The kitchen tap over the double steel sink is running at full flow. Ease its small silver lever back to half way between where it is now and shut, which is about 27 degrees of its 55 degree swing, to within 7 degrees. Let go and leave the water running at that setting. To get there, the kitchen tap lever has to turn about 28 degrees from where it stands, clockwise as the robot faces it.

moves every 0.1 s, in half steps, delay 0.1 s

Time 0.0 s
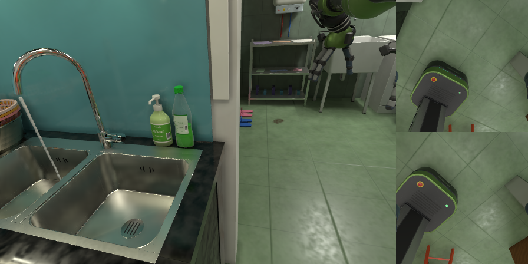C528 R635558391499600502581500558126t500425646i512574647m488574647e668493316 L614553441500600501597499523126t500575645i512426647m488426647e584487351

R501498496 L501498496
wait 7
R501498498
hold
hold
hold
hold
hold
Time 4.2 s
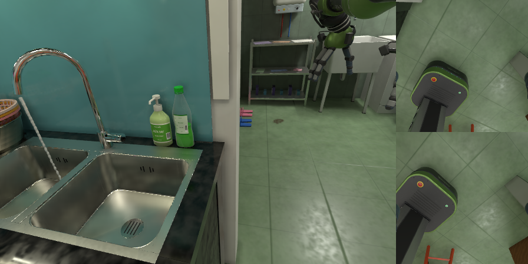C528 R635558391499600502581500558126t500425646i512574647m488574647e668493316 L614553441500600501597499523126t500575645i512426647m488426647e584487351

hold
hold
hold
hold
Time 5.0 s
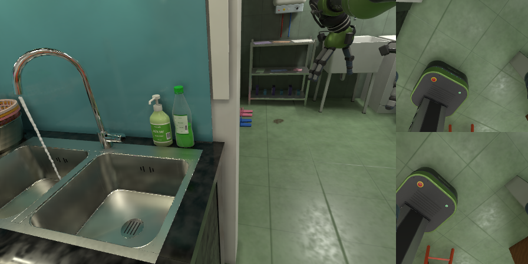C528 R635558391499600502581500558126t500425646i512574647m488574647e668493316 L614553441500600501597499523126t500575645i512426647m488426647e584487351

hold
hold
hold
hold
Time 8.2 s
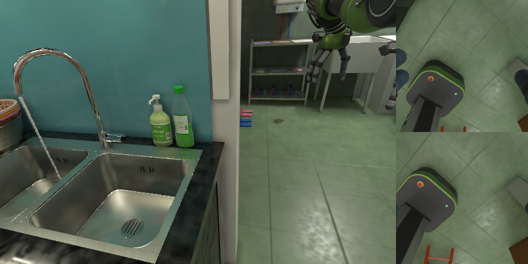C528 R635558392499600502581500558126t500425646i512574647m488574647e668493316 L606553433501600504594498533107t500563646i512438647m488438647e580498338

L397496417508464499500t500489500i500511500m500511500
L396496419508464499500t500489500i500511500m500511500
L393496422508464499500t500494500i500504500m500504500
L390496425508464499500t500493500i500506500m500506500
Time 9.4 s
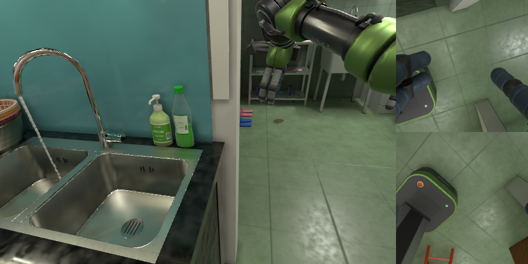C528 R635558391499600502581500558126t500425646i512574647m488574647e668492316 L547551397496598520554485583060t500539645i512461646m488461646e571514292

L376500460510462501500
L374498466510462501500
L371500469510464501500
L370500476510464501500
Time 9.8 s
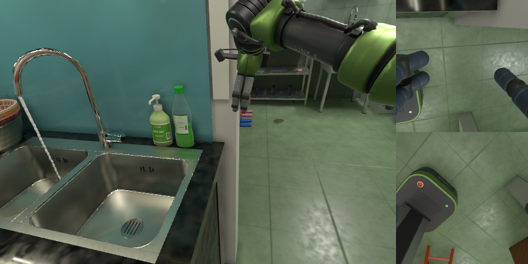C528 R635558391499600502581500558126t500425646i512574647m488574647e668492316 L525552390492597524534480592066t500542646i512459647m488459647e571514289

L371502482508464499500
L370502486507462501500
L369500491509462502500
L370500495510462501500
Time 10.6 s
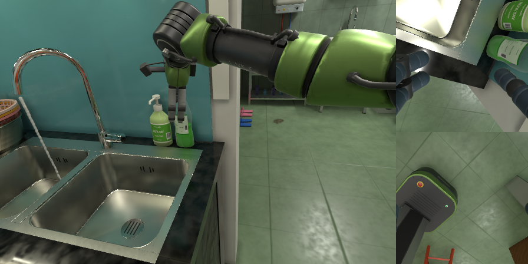C528 R635558391499600502581500558126t500425646i512574647m488574647e668492316 L479553387481594529492469595066t500542646i512459647m488459647e557512299

L371502522508462499500
L373504526508462499500
L376502531510464501500
L379504534510464501500
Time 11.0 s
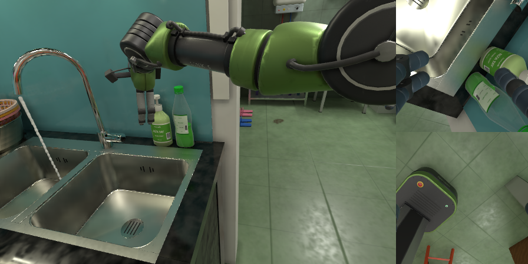C528 R635558391499600502581500558126t500425646i512574647m488574647e668492316 L456554391476593529471465589066t500542646i512459647m488459647e544507307

L387502537509466502500
L398502537507468501500
L419500531507474501500
L441500523504482501500
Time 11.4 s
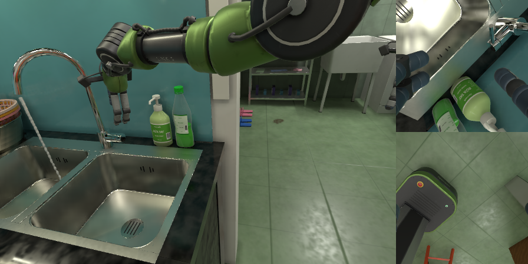C528 R635558391499600502581499558126t500425646i512574647m488574647e668492316 L435555397470591528453460579066t500542646i512459647m488459647e530497317

L467498514504490501500
L488496505502494501500
L500496500
hold
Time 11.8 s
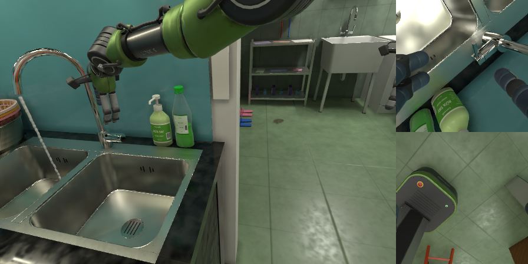C528 R635558391499600502581499558126t500425646i512574647m488574647e668492316 L427556400468591528447459574066t500542646i512459647m488459647e522489323

hold
hold
hold
L503494497
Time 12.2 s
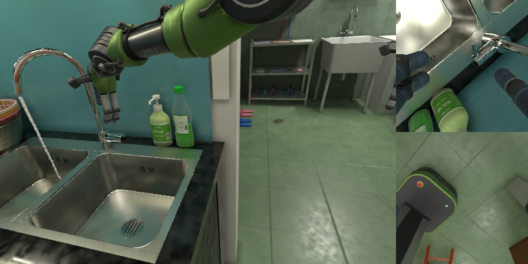C528 R635558391499600502581500558126t500425646i512574647m488574647e668492316 L427556400468591527446459574066t500542646i512459647m488459647e522489323

L504492495
hold
hold
L504496495
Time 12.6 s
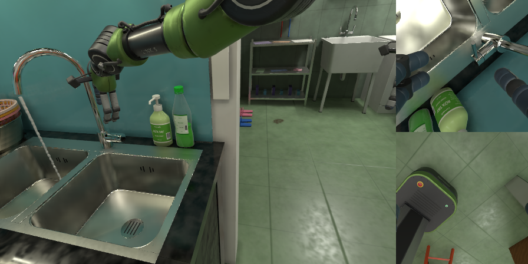C528 R635558391499600502581499558126t500425646i512574647m488574647e668492316 L427555400468591527446459574066t500542646i512459647m488459647e523490322

hold
hold
hold
hold
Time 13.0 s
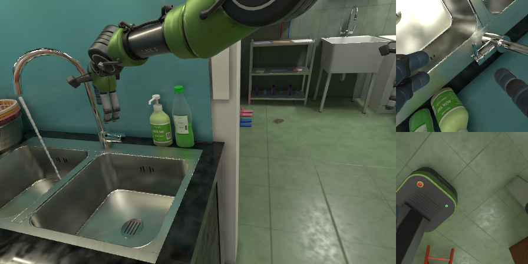C528 R635558391499600502581500558126t500425646i512574647m488574647e668492316 L427555400468591527446459574066t500542646i512459647m488459647e523490322

hold
hold
R503500497
R503502497
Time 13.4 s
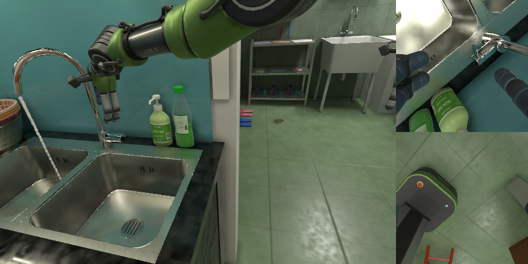C528 R635558391499600502581500558126t500425646i512574647m488574647e668492316 L427555400468591527446459574066t500542646i512459647m488459647e523490322

R503506497e499506504 Le499506502
R501508496e499510502
R501512496e499514502 L503496497e500518500
R501516496e499516504 Le500518500
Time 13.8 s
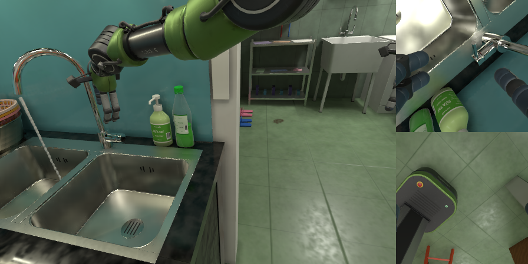C528 R635559391499600502581499558126t500425646i512574647m488574647e668494316 L427555400468591527446459574066t500542646i512459647m488459647e523491322

R501520498e499518504 Le500522500
R501522498e499522504 Le503526500
R501524498e499524504 Le503530500
R503528497e499528504 Le501532498
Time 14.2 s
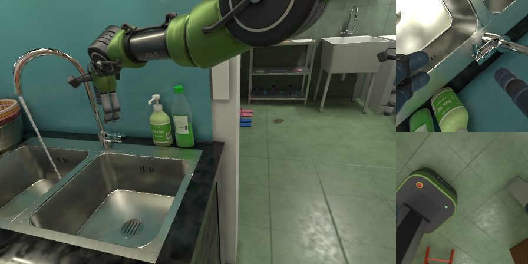C528 R635563391499600502581499558126t500425646i512574647m488574647e668497316 L427555400468591527446459574066t500542646i512459647m488459647e524496321

R501532496e499530504 Le500534500
R501536496e499534504 Le500536500
R501538496e499536504 Le500540500
R503540497e499540504 L503496497e500542500
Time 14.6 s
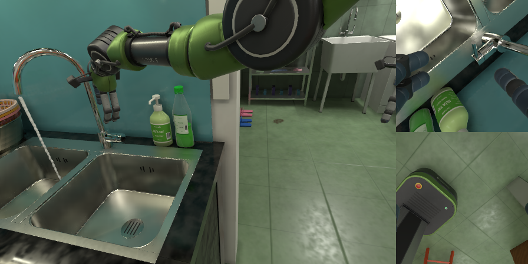C528 R635570391499600502581500558126t500425646i512574647m488574647e668505316 L427555400468591527446459574066t500542646i512459647m488459647e525504321

R501542498e499542504 Le499544502
R501544498e499544504 Le499546502
R501546498e499546504 Le497546503
R501548496e500548503 Le496546505
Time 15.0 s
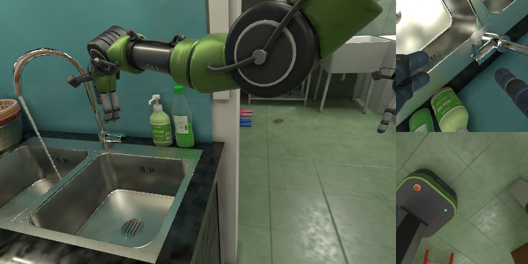C528 R635576391499600502581500558126t500425646i512574647m488574647e668510316 L427555400467591527446459574066t500542646i512459647m488459647e525510321

R501550496e500548503 L501496498e495546503
R501552496e499548504 Le493546505
R501554498e499548504 Le493544505
R501554498e499548504 Le493544505
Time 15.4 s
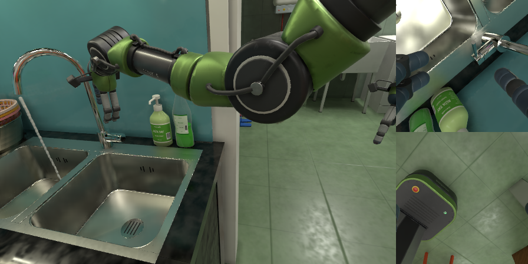C528 R635585391499600502581500558126t500425646i512574647m488574647e668519316 L427555400467590527446458573066t500542646i512459647m488459647e525519321

R501556498e499548504 Le492544506
R503556497e499550504 Le492544506
R503558497e499550504 Le491542508
R503554497e499550504 Le491542508
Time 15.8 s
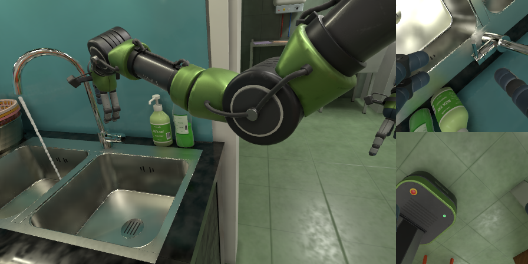C528 R635597391499600502581500558126t500425646i512574647m488574647e668531316 L427555400467590527446458574066t500542646i512459647m488459647e524529322

R501556498e499550504 Le491540508
R501552498e499550504 Le488540508
R500552497e497550503 Le488540508
R500550497e499550502 Le488538508
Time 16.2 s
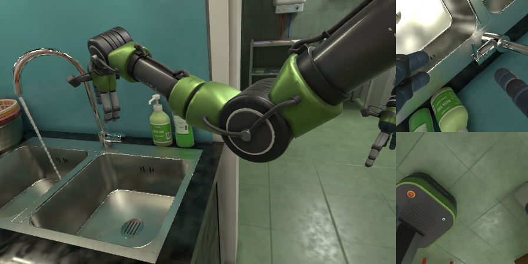C528 R635605391499600502581500558126t500425646i512574647m488574647e668538317 L427555400467591527446459574066t500542646i512459647m488459647e522535323

R501550496e499550502 Le487538510
R503550497e500550503 Le487536510
R503552497e500550503 Le487536510
R501552498e499550504 Le487536510
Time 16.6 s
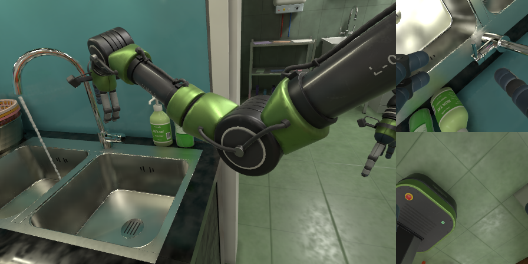C528 R635615391499600502581500558126t500425646i512574647m488574647e668547316 L427555400467591527446459574066t500542646i512459647m488459647e520542324

R501550498e499550504 L503498497e485536511
R501548498e497550503 Le485534511
R501546498e499550502 Le485532511
R500544497e499550502 Le485532511
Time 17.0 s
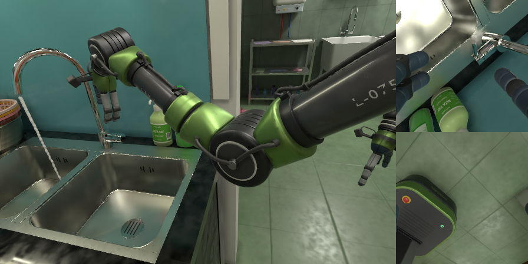C528 R635624391499600502581500558126t500425646i512574647m488574647e668556316 L427555400467591527446458574066t500542646i512459647m488459647e518548326

R500542497e499552502 Le485532511
R501540496e499548502 Le485528511
R503538497e499542502 Le487524510
R503534497e500534503 Le489520509
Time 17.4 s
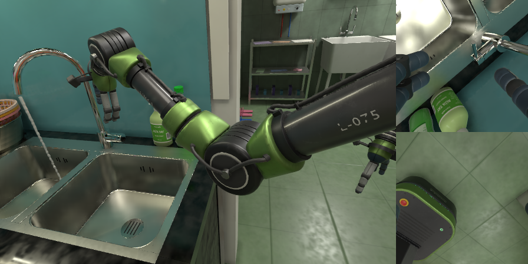C528 R635631391499600502581499558126t500425646i512574647m488574647e668566316 L427555400467590527446458573066t500542646i512459647m488459647e516554327

R501532498e499530504 Le491518508
R501528498e499526504 Le492516506
R501526498e499524504 Le492514506
R500522497e497520503 L501498498
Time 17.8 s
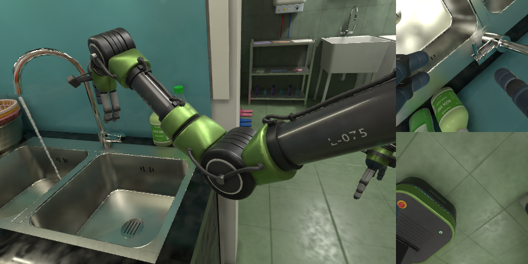C528 R635637391499600502581500558126t500425646i512574647m488574647e668572316 L427555400467591527446459574066t500542646i512459647m488459647e514558329

R500520497e499516502
R500516497e499514502
R501512498e500510503
R501508498e500506503
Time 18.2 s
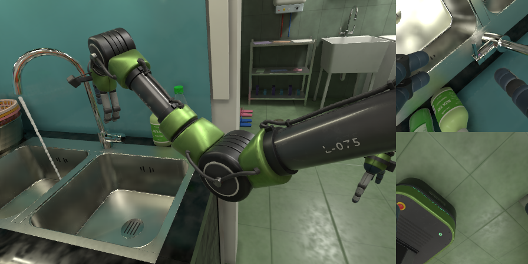C528 R635641391499600502581499558126t500425646i512574647m488574647e668575316 L427555400468591527446459574066t500542646i512459647m488459647e513559330

R501504498
hold
hold
hold
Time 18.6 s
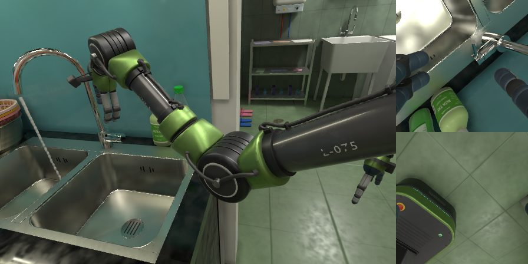C528 R635642391499600502581500558126t500425646i512574647m488574647e668577316 L427555400468591527446459574066t500542646i512459647m488459647e513560330

hold
hold
hold
hold
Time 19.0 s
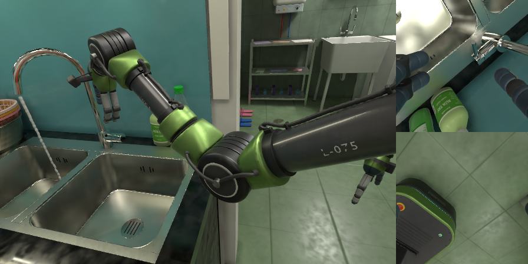C528 R635642391499600502581499558126t500425646i512574647m488574647e668577316 L427555400467591527446459574066t500542646i512459647m488459647e513560330

hold
hold
hold
hold
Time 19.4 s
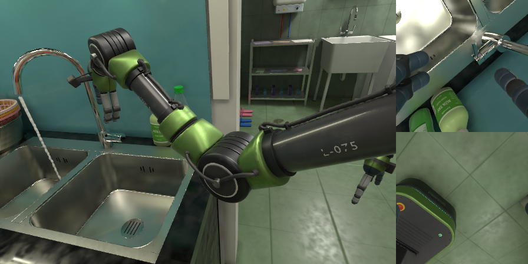C528 R635642391499600502581499558126t500425646i512574647m488574647e668577316 L427555400468591527446459574066t500542646i512459647m488459647e513560330

hold
hold
hold
hold
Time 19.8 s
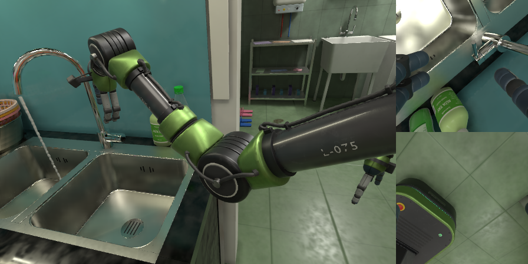C528 R635642391499600502581500558126t500425646i512574647m488574647e668577316 L427555400468591527446459574066t500542646i512459647m488459647e513560330

hold
hold
L496514505t500497500i500503500m500503500
L491534513t500495500i500505500m500505500
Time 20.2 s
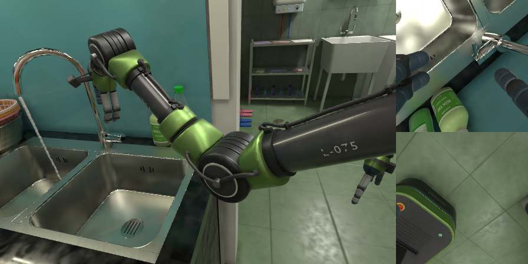C528 R635643391499600502581500558126t500425646i512574647m488574647e668577316 L427555400468591527446459574066t500542646i512459647m488459647e513560330

L485556527
L481568534t500495500i500505500m500505500
L479576537t500495500i500505500m500505500
L476578537502502501500t500495500i500505500m500505500
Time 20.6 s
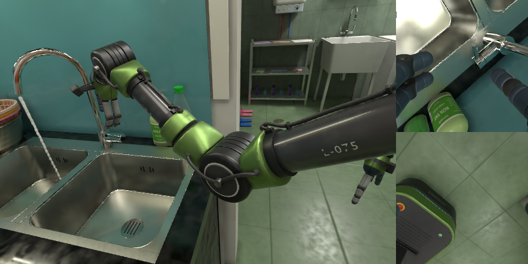C528 R635643391499600502581499558126t500425646i512574647m488574647e668577316 L424565405468591527446459574056t500537646i512464647m488464647e514560331

L475576539t500495500i500505500m500505500
L473574540t500495500i500506500m500506500
L473564538t500495500i500506500m500506500
L473554535t500495500i500506500m500506500
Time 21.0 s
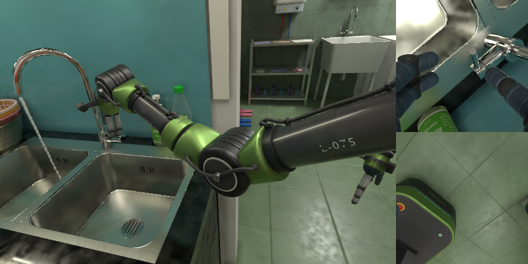C528 R635642391499600502581499558126t500425646i512574647m488574647e668577316 L420577412468591528447459574045t500532646i512469647m488469647e513558332

L477540527t500495500i500506500m500506500
L480530520t500495500i500506500m500506500
L487520512t500495500i500506500m500506500
L491512508t500495500i500506500m500506500
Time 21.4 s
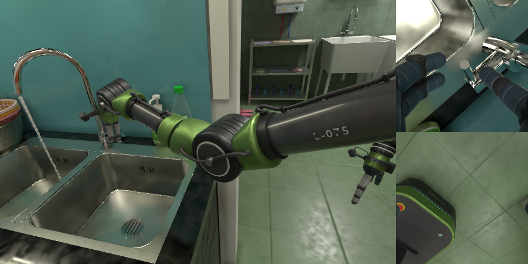C528 R635643391499600502581500558126t500425646i512574647m488574647e668577316 L415586418468591528447459574031t500525646i512477647m488477647e510551336

Lt500495500i500506500m500506500
Lt500495500i500506500m500506500
L501496498t500495500i500506500m500506500
Lt500495500i500506500m500506500
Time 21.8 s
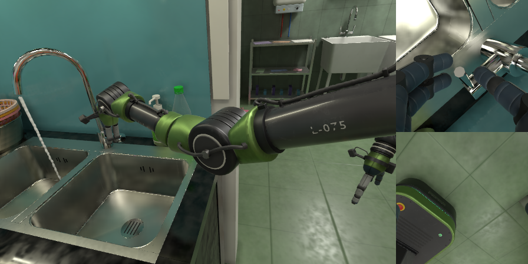C528 R635643391499600502581500558126t500425646i512574647m488574647e668577316 L414588419468590528447458574018t500519646i512484647m488484647e509550336

Lt500495500i500506500m500506500
Lt500495500i500506500m500506500
Lt500495500i500506500m500506500
Lt500499500i500506500m500506500
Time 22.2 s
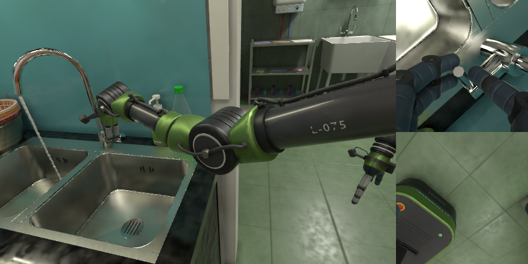C528 R635643391499600502581500558126t500425646i512574647m488574647e668577316 L414588419468590528447458574007t500514646i512490647m488490647e509550336

Lt500496498i500503498m500503498
Lt500491496i500505497m500507496
Li500504497
Lt500490496i500504498
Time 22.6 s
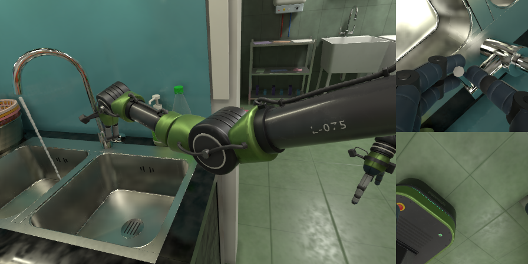C528 R635643391499600502581499558126t500425646i512574647m488574647e668577316 L414588419468590528447458574001t500512645i512495646m488492647e509550336

L503494497t500490495i500504498m500508496
L504490501t500489495i500505498m500510496
L506484505t500487494i500506497m500511495
L507478511t500487494i500507497m500512495
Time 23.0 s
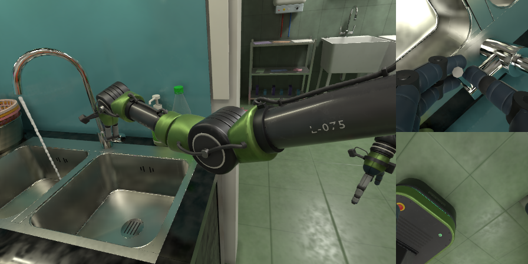C528 R635643391499600502581499558126t500425646i512574647m488574647e668577316 L414588419468590528447458574000t500511645i512496645m488492647e509549336

L510472516t500486494i500509496m500514494
L512468520m500515493
L512468523
L512470526i500506497m500516492
